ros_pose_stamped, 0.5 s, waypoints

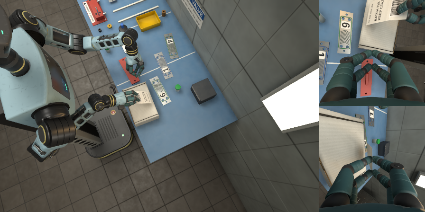R 371 -119 178, 82 -6 -57, 57 -4 82, 0, tips 19 -5 130, 19 7 131, -19 6 130, -19 -5 130. L 429 21 169, -15 -40 -90, -97 -10 20, 0, tips 19 6 131, 19 -7 131, -19 -7 130, -19 6 130. Base. Camera 342 -474 1180, 12 25 -96, 90 -43 0
right_pose: {position: {x: 0.3708, y: -0.1189, z: 0.1776}, orientation: {x: 0.649, y: 0.604, z: 0.313, w: 0.341}}
right_gripper: {position: 0.0000}
right_thumb: {thumb_x: 0.0185, thumb_y: -0.0048, thumb_z: 0.1297}
right_index: {index_x: 0.0186, index_y: 0.0066, index_z: 0.1306}
right_middle: {middle_x: -0.0186, middle_y: 0.0063, middle_z: 0.1302}
right_ring: {ring_x: -0.0186, ring_y: -0.0052, ring_z: 0.1298}
left_pose: {position: {x: 0.4293, y: 0.0207, z: 0.1693}, orientation: {x: 0.738, y: -0.638, z: 0.078, w: 0.205}}
left_gripper: {position: 0.0000}
left_thumb: {thumb_x: 0.0185, thumb_y: 0.0064, thumb_z: 0.1309}
left_index: {index_x: 0.0186, index_y: -0.0068, index_z: 0.1305}
left_middle: {middle_x: -0.0186, middle_y: -0.0068, middle_z: 0.1303}
left_ring: {ring_x: -0.0186, ring_y: 0.0064, ring_z: 0.1303}
base: {forward: 0.0000, left: 0.0000, turn_left: 0.000}

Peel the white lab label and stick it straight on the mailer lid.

right_pose: {position: {x: 0.3551, y: -0.1170, z: 0.1326}, orientation: {x: 0.649, y: 0.604, z: 0.313, w: 0.341}}
right_thumb: {thumb_x: 0.0185, thumb_y: 0.0023, thumb_z: 0.1268}
right_index: {index_x: 0.0186, index_y: -0.0098, index_z: 0.1218}
right_middle: {middle_x: -0.0186, middle_y: -0.0091, middle_z: 0.1223}
right_ring: {ring_x: -0.0186, ring_y: 0.0059, ring_z: 0.1241}
left_pose: {position: {x: 0.4314, y: -0.0911, z: 0.1393}, orientation: {x: 0.742, y: -0.633, z: 0.079, w: 0.207}}
left_thumb: {thumb_x: 0.0185, thumb_y: 0.0037, thumb_z: 0.1300}
left_index: {index_x: 0.0186, index_y: -0.0033, index_z: 0.1290}
left_middle: {middle_x: -0.0186, middle_y: -0.0020, middle_z: 0.1290}
left_ring: {ring_x: -0.0186, ring_y: 0.0027, ring_z: 0.1289}
base: {forward: -0.0002, left: -0.0001, turn_left: 0.001}
